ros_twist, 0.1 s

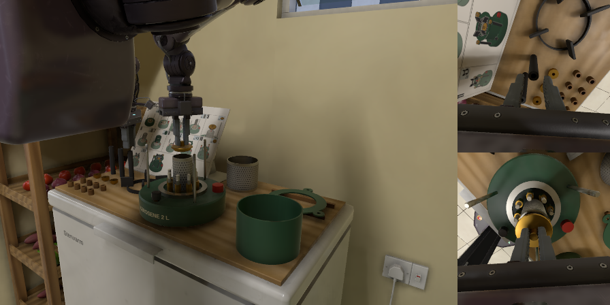R 476 50 217, 0 -1 -100, 80 -60 1, 13. L 586 358 148, 0 0 -100, -98 -22 0, 29. Base. Camera -220 -451 407, 86 44 -25, 46 -89 2

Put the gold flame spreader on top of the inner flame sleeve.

right_twist: {linear: {x: -0.003, y: -0.004, z: -0.034}, angular: {x: 0.00, y: 0.00, z: 0.00}}
right_gripper: {position: 0.009}
left_twist: {linear: {x: 0.002, y: -0.004, z: 0.000}, angular: {x: 0.00, y: 0.00, z: 0.00}}
left_gripper: {position: 0.029}
cmd_vel: {linear: {x: 0.000, y: 0.000}, angular: {z: 0.00}}
